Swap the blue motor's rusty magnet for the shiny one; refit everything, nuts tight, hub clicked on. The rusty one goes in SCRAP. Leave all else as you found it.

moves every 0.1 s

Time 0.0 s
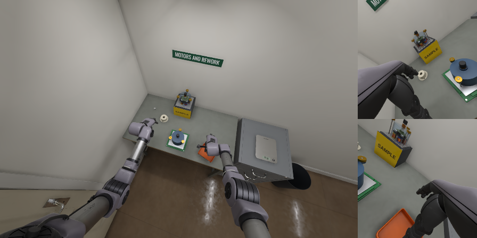C560 R554734331500600500531500595096t515488623i526605624m505606625r484606622l460602603e555629249 L451711350500600500469500405096t515512623i526395624m505394625r484394622l460398603e434651248

hold
Rt507504501i500503499m500501500
Rt537527501i501509496m500509499r500504499
Rt557557487i503525486m500522495r499514495l499505497
Rt548581466i504532477m500538483r497528485l498510493
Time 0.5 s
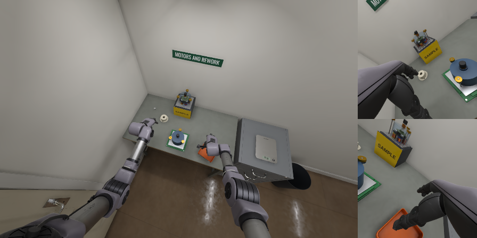C560 R554734331500600500531500595087t554514623i527616620m505618624r483612620l460603602e555629249 L451711350500600500469500405096t515512623i526395624m505394625r484394622l460398603e434651248

Rt508585454i503529476m500534480r497530480l496516486
Rt485558465i502514486m500521484l496516484
Ri500503497m500508492r499509492l498507493
Rt492507497i500498502m500501499l499503497
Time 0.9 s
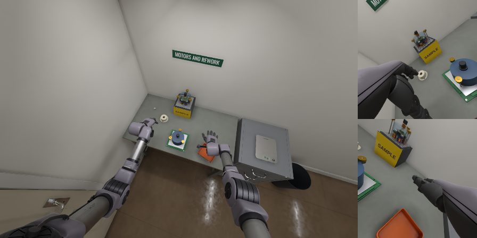C560 R554734331500600500531500595033t563599576i530642599m505652604r480642600l456619590e555629249 L451711350500600500469500405096t515512623i526395624m505394625r484394622l460398603e434651248

Rt494498506i499491508m500476516r501488510l500499501
R500500500t490490513i498484514m500419518r506444522l506474514
Rt481484516i497476517m500394478r509404495l514432506
Rt476483511m500423442r507414452l516423470
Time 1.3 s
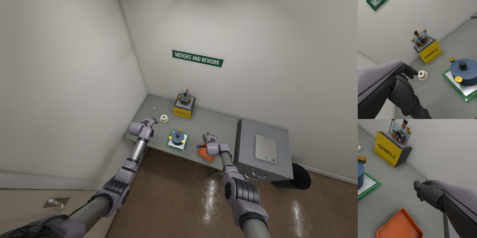C560 R554734331500600500531500595000t551591589i528624614m505568618r486580620l464584605e555629249 L451711350500600500469500405096t515512623i526395624m505394625r484394622l460398603e434651248

Rt484489505i499487506r503457440l509451450
Rt491494501i499493503
Rt497497502m500500494
Rm500501497r500501496l500501496
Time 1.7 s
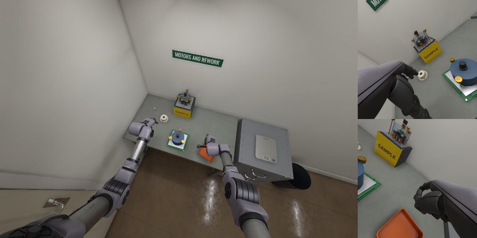C560 R554734331500600500531500595000t533579594i526610621m505540566r489537560l473535556e555629248 L451711350500600500469500405096t515512623i526395624m505394625r484394622l460398603e434651248

Rt499499500
Rr500500499 Lr501511501l500502501
Lr504542494l505524507
Lr505562467l511553495
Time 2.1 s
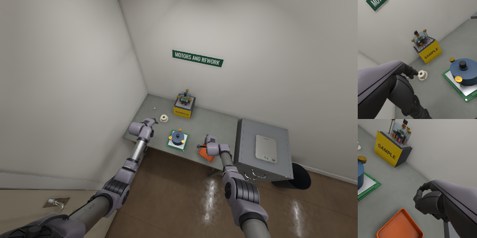C560 R554734331500600500531500595000t532578594i526610622m505541564r489538559l473536554e555629249 L451711350500600500469500405096t515512623i526395624m505394625r486412622l462406607e434651248

Lr503549448l512559467
Lr501520459l507536454
Lr500503481l501509467
Lr500501493l499498486
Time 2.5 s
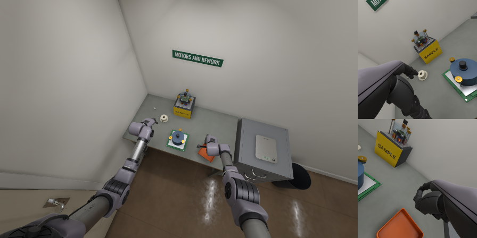C560 R554734331500600500531500595000t532578594i526610622m505541564r489537559l473536554e555629249 L451711350500600500469500405096t515512623i526395624m505394625r489460571l473463566e434651248

Lr500500495l500499494
hold
R501501501502500499500
R503501502505500498500 Lr500500499
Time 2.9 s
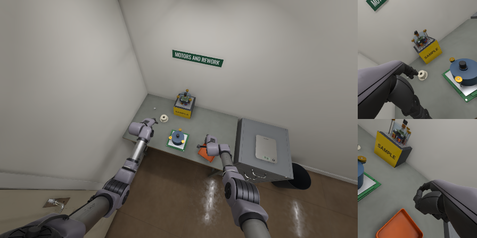C560 R554734331500600501531499595000t532578594i526610622m505541564r489537559l473536554e554630248 L451711350500600500469500405096t515512623i526395624m505394625r489460567l473462560e434651248

R504502503509499497500
R505501504513498496500
R504500502516497496500
R502498500519496496500
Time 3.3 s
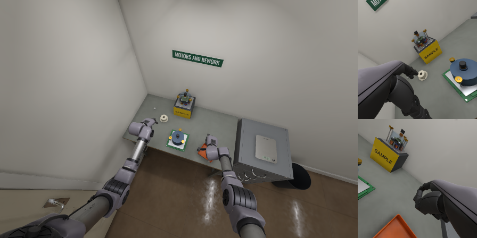C560 R556734333505598518528482594000t532578594i526610622m505541564r489537559l473536554e553636242 L451711350500600500469500405096t515512623i526395624m505394625r489460566l473462560e434651248

R500495496521494496500
R495490492522491496500
R490487484522488496500
R484484477522485497500
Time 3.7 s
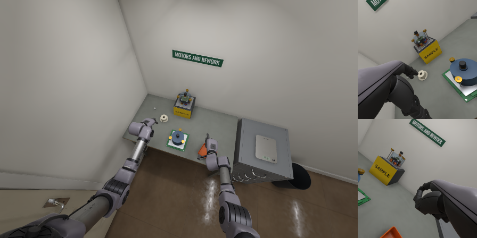C560 R554731331506588547516453587000t532578594i526610622m505541564r489537559l473536554e550646226 L451711350500600500469500405096t515512623i526395624m505394625r489460566l473462560e434651248

R478482469521482499500
R473481461517480499500
R469481453514478499500
R466482447511476500500
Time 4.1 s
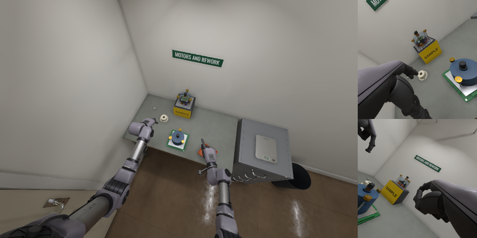C560 R543723316491574567492432573000t532578594i526610622m505541564r489537559l473536554e543653204 L451711350500600500469500405096t515512623i526395624m505394625r489460566l473462560e434651248

R466484442507475500500
R468486439503475499500
R471489440500477499500
R475491442498479498500
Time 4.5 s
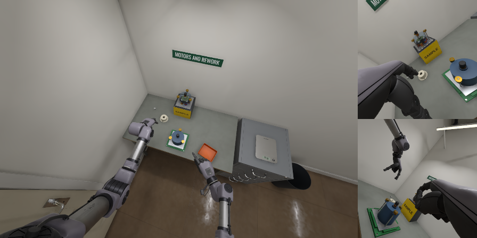C560 R529716292469570564468429562000t532578594i526610622m505541564r489537559l473536554e538654182 L451711350500600500469500405096t515512623i526395624m505394625r489460566l473462560e434651248

R479493446496482498500
R484494453495485498500
R488495461495488499500
R492496472496491499500
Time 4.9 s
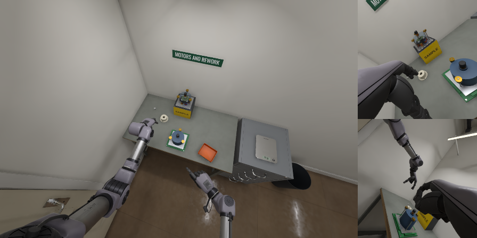C560 R522714272459575552452434558000t532578594i526610622m505541564r489537559l473536554e535652169 L451711350500600500469500405096t515512623i526395624m505394625r489460566l473462560e434651248

R495497482497494499500
R498499491
hold
hold
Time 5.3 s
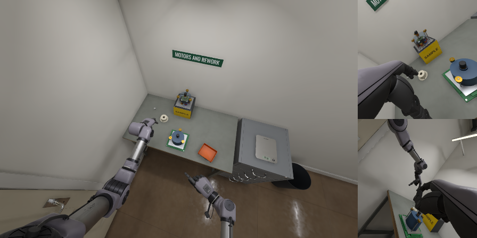C560 R520713266457577548449436557000t532578594i526610622m505541564r489537559l473536554e534651165 L451711350500600500469500405096t515512623i526395624m505394625r489460566l473462560e434651248

hold
L503500494500504500500t500498501i500502501m500502500
L507499488500509500500t500495501i499505501m500506500
R500500500 L512499478500515500500t500492501i499508501m500509500
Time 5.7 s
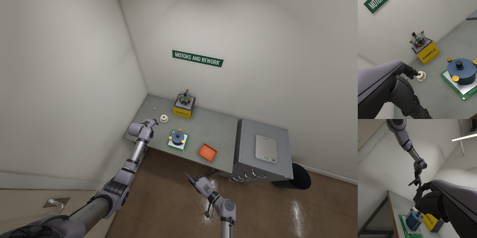C560 R520713266457577548449436557000t532578594i526610622m505541564r489537559l473536554e534651166 L453711348500600500464500407096t515510624i526397625m505396625r489460566l473462560e434651246

L517498470500521500500t500490501i499509500m500510500
L522498460500528500500t500490500i499510500m500510500
L525497454499533500500t500490500i499510500m500510500
L527496451499535499500t500490500i499510500m500511500
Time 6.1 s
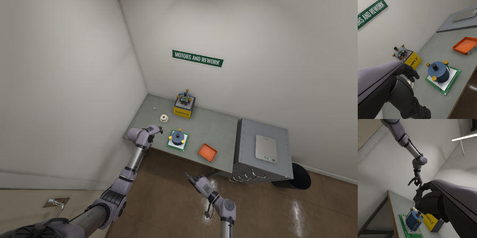C560 R520713266457577548449436557000t532578594i526610622m505541564r489537559l473536554e534651166 L461710333499600500433500426072t515497624i524411626m505410625r489460566l473462560e432653237

L528496449499537499500t500489500i499510500m500511500
L528497449499537499500t500489500i499510500m500511500
L529497449499537500500t500490500i499510500m500510500
L528497451499536500500t500490500i500505500m500505500
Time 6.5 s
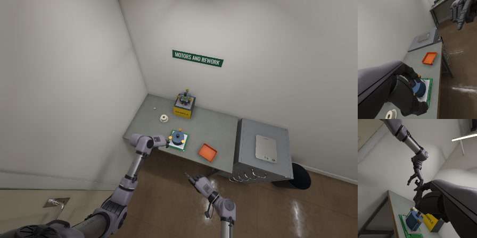C560 R520713266457577548449436557000t532578594i526610622m505541564r489537559l473536554e534651166 L473708312500600501405500469045t515484625i523424626m505424625r489460566l473462560e435655228

L527497452499535500500t500497500i500505500m500505500
L523497459499530499500t500497500i500504500
L520497466499525499500t500496499i500504499m500503499
L513499476499517500500t501483496i499509498m500508498r500499498l500500498
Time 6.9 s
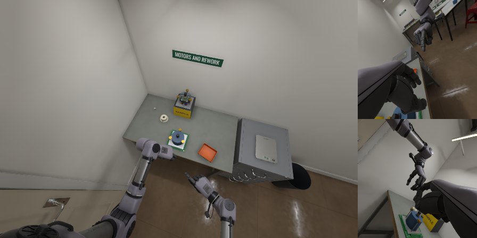C560 R520713266457577548449436557000t532578594i526610622m505541564r489537559l473536554e534651166 L482707296500600501400500508035t515479625i523429626m505428625r489460566l473462560e445654222

L508499485499511501500t499500500i500501500m500501500r500499500l500500499
L504499493499506500500t500504501i500497501r500500501l500500501
L502499498l500500501
Li500498500
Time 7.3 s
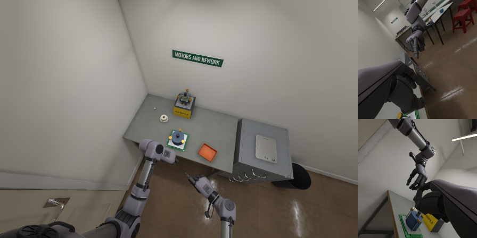C560 R520713266457577548449436557000t532578594i526610622m505541564r489537559l473536554e534651166 L485707291500600500403500523031t515476624i523429626m505430625r489460566l473462560e449654221

Lt500501500
Lm500499500
B507499501
B518499504
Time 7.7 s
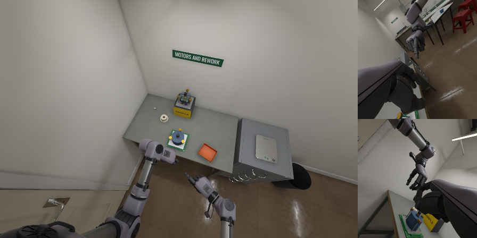C560 R520714267457577548449436557000t532578594i526610622m505541564r489537559l473536554e534651166 L485707291500600500403500522033t515477624i523429625m505429625r489460566l473462560e449654221

B532498507
B544497509
B554496511
B562496513
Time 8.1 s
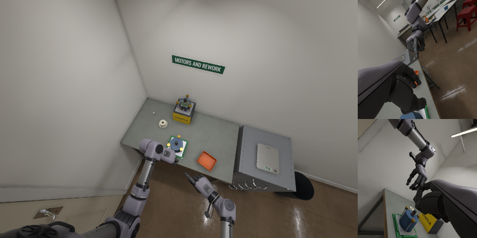C559 R521712272457577548449436557000t532578594i526610622m505541564r489537559l473536554e534650168 L486706296501600500403501522033t515477624i523429625m505429625r489460566l473462560e449653224

B566496514
B567496514
B565496513
B560496512
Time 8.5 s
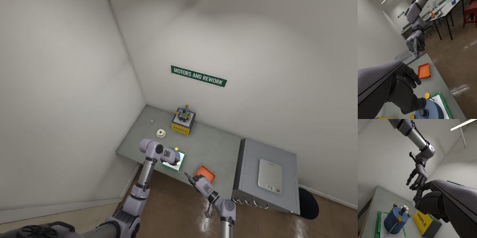C560 R519711269457576548449436557000t532578594i526610622m505541564r489537559l473536554e531649165 L483704293501600500403501522033t515477624i523429625m505429625r489460566l473462560e446652221

B553496511
B543497509
B531498507
B517499504
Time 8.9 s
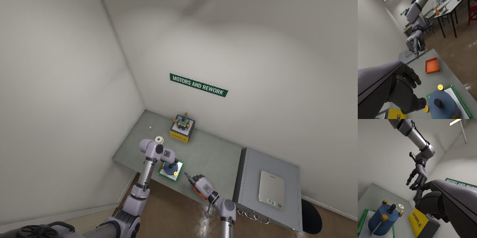C561 R523717264457576548449436557000t532578594i526610622m505541564r489537559l473536554e537655163 L487711289501600500403500522033t515477624i523429625m505429625r489460566l473462560e451658219

hold
hold
hold
L500500500
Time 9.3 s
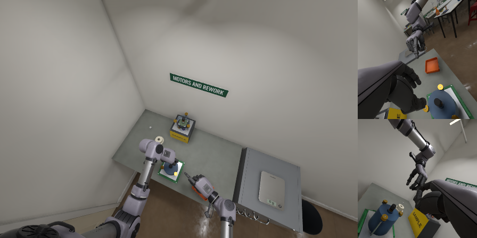C560 R520717267457577548449436557000t532578594i526610622m505541564r489537559l473536554e534655167 L485710292500600500403500523033t515477624i523429625m505429625r489460566l473462560e449658223

hold
hold
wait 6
R500504500e500504500 L500504500e500504500
R500511500e500511500 L500511500e500511500
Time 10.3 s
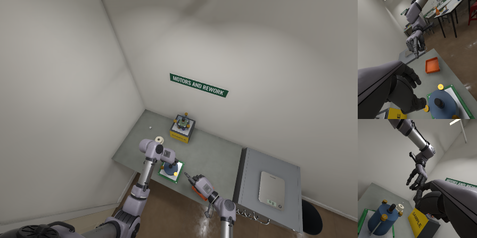C560 R520718267457577548449436557000t532578594i526610622m505541564r489537559l473536554e534655167 L485711292500600500403500523033t515477624i523429625m505429625r489460566l473462560e449658223

R500520500e500519501 L500520500e500518500
R500525500e501522502 L500525500e499522500
R500526500e501523502 L500526500e499522500
R500523500e501522501 L500523500e500521500
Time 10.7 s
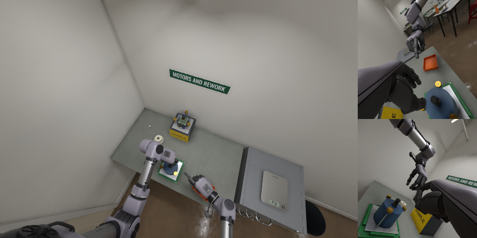C560 R525717264457577548449436557000t532578594i526610622m505541564r489537559l473536554e540653164 L490710289500600500403500522033t515477624i523429625m505429625r489460566l473462560e454656219

R500520500e500521499 L500520500e500521500
R500513500e498520497 L500514500e501520499
R500506500
hold
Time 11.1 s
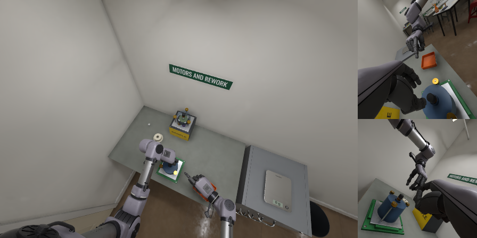C560 R517715267457576548449436557000t532578594i526610622m505541564r489537559l473536554e531653166 L482708291500600500403500523033t515477624i523429625m505429625r489460566l473462560e446656222

hold
hold
hold
R499508499 L498507499
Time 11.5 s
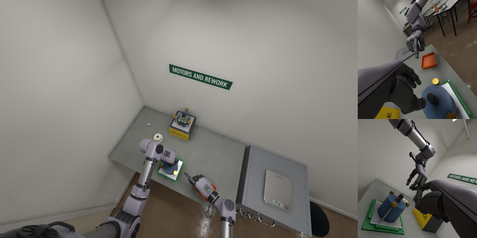C560 R517715267457576548449436557000t532578594i526610622m505541564r489537559l473536554e531653166 L482708291500600500403500523033t515477624i523429625m505429625r489460566l473462560e446655222

R498516500 L497514497
R493527503 L496517496
R488534508 L497514497
R480535516 L497509499
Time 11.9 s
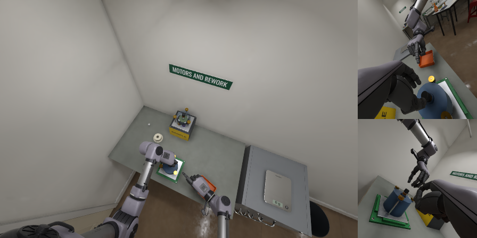C560 R514727269457576548449436557000t532578594i526610622m505541564r489537559l473536554e532654172 L481715290500600500403500523033t515477624i523429625m505429625r489460566l473462560e444656221

R475530522 L499503500
R473522527
R475514527
R481508521
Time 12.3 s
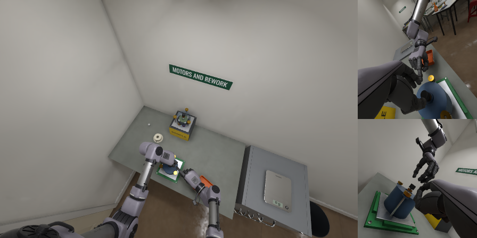C560 R503735279457576549449435557000t532578594i526610622m505541564r489537559l473536554e530655189 L481715290500600500403500523033t515477624i523429625m505429625r489460566l473462560e444656221

R487505513
R494502507
hold
hold
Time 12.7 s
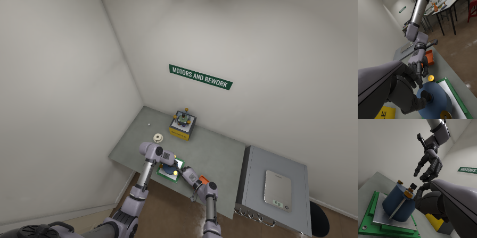C560 R501736282457577548449436557000t532578594i526610622m505541564r489537559l473536554e529655193 L481715290500600500403500523033t515477624i523429625m505429625r489460566l473462560e444656221

hold
hold
R502506500 L501506500
R503512500500499500500 L503513501
R504514501 L504519501500500501500
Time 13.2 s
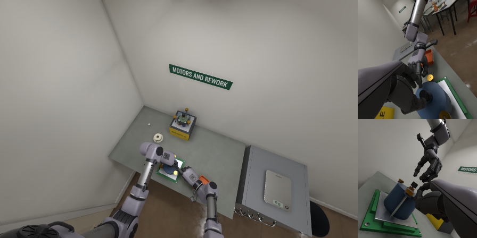C560 R501738282457577548449436557000t532578594i526610622m505541564r489537559l473536554e531655196 L481717290500600500403500523033t515477624i523429625m505429625r489460566l473462560e444656222

R503512501 L503521501
R501509500 L501518500
R500507499 L499512499
R500506500 L499505500
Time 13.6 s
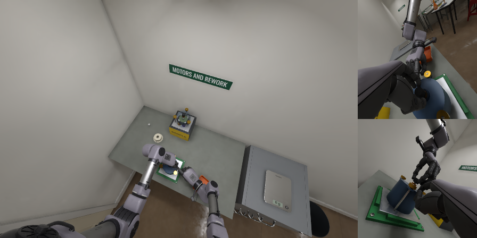C560 R502742282457576548449435557000t532578594i527611621m505541564r489537559l473536554e535655202 L482725290499600500403500523033t515477624i523429625m505429625r489460566l473462560e445656223

R500506500 L500502500
R500504500
hold
Ri499494502
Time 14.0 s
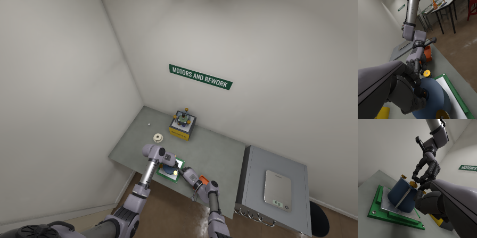C560 R502743282456576548449435556000t532578594i527615619m505541564r489537559l473536554e536654204 L482725290500600500403500523033t515477624i523429625m505429625r489460566l473462560e445656224

hold
Ri499492503 Lt500499500i500502500m500501500
Lt500496500i500505500m500504500
Lm500504500
Ri499491503 Lt500496500i500505500m500505500
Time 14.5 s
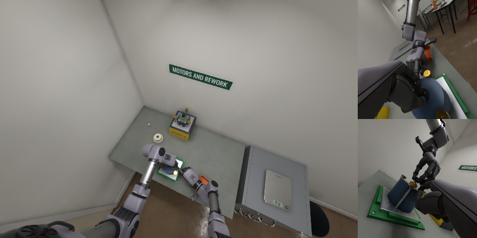C560 R502743282456576548449435556000t532578594i527614620m505541564r489537559l473536554e536654205 L482725290500600500403500523025t515474624i522434625m505433625r489460566l473462560e445656224

Lt500496500i500505500m500505500
Ri499490504 Li500505500m500505500
Lt500496500i500505500m500505500
Ri499490504 Lt500501500i500501500m500502500
Ri499488504 Lt501486496i499507498m500506498r500500498l500500499
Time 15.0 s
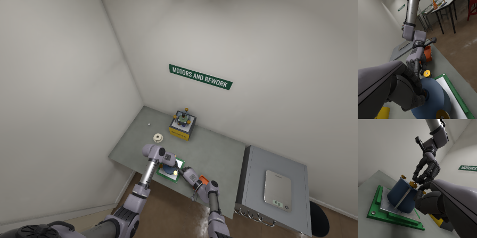C560 R502743282456576548449435556000t532578594i527613620m505541564r489537559l473536554e536654205 L482725290500600500403500523018t515471625i522438626m505438626r489460566l473462560e445656224

Lt503470488i499514494m500512493r500500497l500500497
Ri499487504 Lt505460480i498520491m500518490r500500497
Lt504463481r500500497l500500497
Ri499487504 Lt504463482i498520492m500519491r500500497
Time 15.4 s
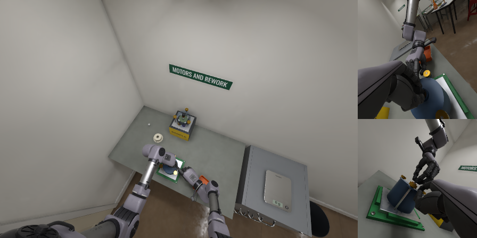C560 R502743282456576549449434556000t532578594i527612620m505541564r489537559l473536554e536654205 L482725290500600500403500523013t515468623i522440625m505438624r489460563l473462556e445656224

L500498500r500500497l500500498
Ri499487504 L500497500r500500497l500500498
Ri499486504 L500495500
L500494500t505463481r500499497l500499498
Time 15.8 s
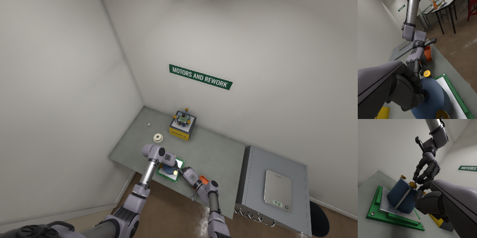C560 R502743282456576549449434556000t532578594i527612620m505541564r489537559l473536554e536654205 L482725290500600500403500523013t515468624i522440625m505438625r489460559l473462554e445656223

Ri499486505 L500493500
Ri499486505 L500494500
L500495500m500520490r500499499l500499499
L500495499
